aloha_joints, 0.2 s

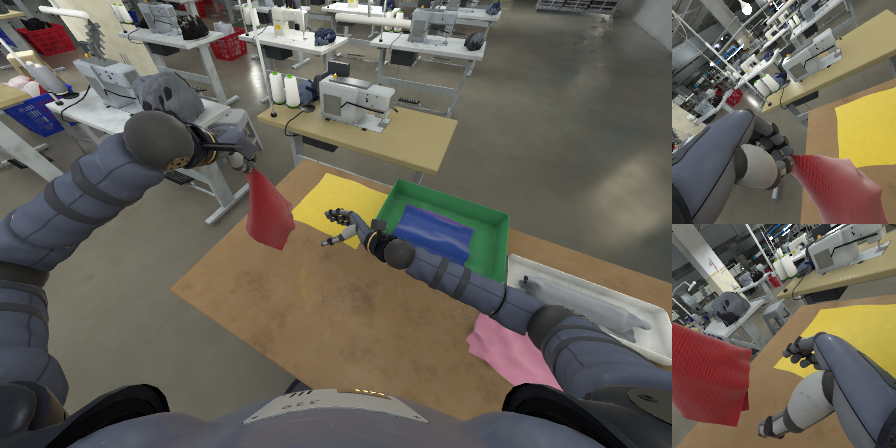R joints 30 36 -63 104 6 -19 115, 518 24 143, 9 92 -37, 100 -9 1, 88, tips 15 -5 124, 21 98 125, 4 98 125, -13 98 122, -27 98 105. L joints 61 53 -48 126 43 -84 53, 543 200 340, 27 -3 -96, -96 9 -27, 0, tips 15 -45 122, 21 -58 125, 4 -57 124, -12 -55 122, -28 -57 109. Torso joints 762. Base. Head 0 52. Camera 125 0 666, 61 0 -79, 0 -100 0
[1.065, 0.926, -0.831, 2.206, 0.744, -1.470, 0.920, 0.00, 0.015, -0.045, 0.122, 0.021, -0.058, 0.125, 0.004, -0.057, 0.124, -0.012, -0.055, 0.122, -0.028, -0.057, 0.109, 0.529, 0.628, -1.091, 1.821, 0.102, -0.327, 2.014, 0.91, 0.015, -0.005, 0.124, 0.021, 0.098, 0.125, 0.004, 0.098, 0.125, -0.013, 0.098, 0.122, -0.027, 0.098, 0.105, 0.762, 0.000, 0.000, 0.000, -0.002, 0.909]

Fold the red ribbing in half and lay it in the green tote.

[1.064, 0.928, -0.829, 2.219, 0.738, -1.474, 0.927, 0.00, 0.017, -0.056, 0.117, 0.020, -0.050, 0.122, 0.004, -0.055, 0.123, -0.012, -0.055, 0.122, -0.028, -0.057, 0.109, 0.482, 0.604, -1.055, 1.784, 0.079, -0.259, 2.023, 0.94, 0.015, -0.006, 0.124, 0.021, 0.099, 0.125, 0.004, 0.100, 0.125, -0.013, 0.099, 0.121, -0.028, 0.100, 0.105, 0.762, 0.000, 0.000, 0.000, -0.003, 0.909]
